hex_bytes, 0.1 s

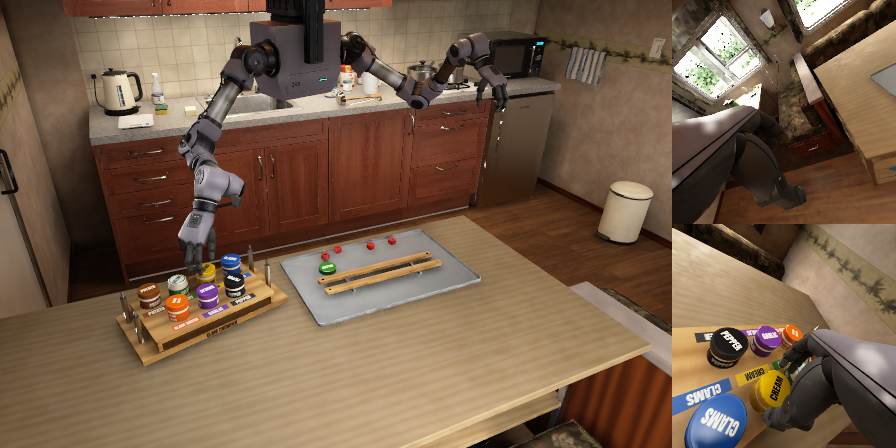R -349 720 1100, 0 100 0, -28 0 -96, 59, tips 15 10 124, 24 84 125, 5 84 125, -11 40 66, -27 37 59. L 554 459 1738, 0 100 0, -64 0 77, 66, tips 15 -6 125, 24 -88 125, 5 -87 126, -11 -40 66, -27 -38 59. Base. Camera 1673, 0 48 88, 100 -1 0

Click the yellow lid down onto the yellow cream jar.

7FF8018308008008006827FD8208007FE7E98008007E28018008008008008008008008008008008008004ED800800800800800800800800800800800800800800800800800800
